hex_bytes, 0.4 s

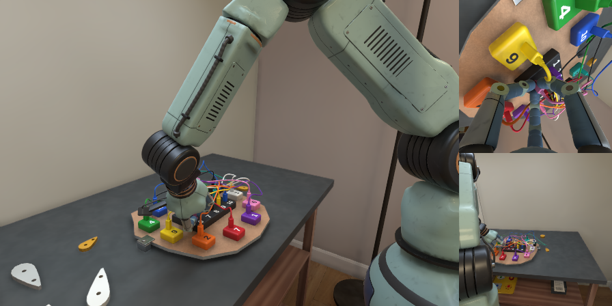R -78 328 590, 7 78 62, 7 -62 78, 7, tips 0 -9 144, 11 5 145, -12 5 145. Base. Camera 1143, 1 27 96, 100 -3 0

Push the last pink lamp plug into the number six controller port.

7F6853738800800800D018007C880D83582F80C7D7814808800800800
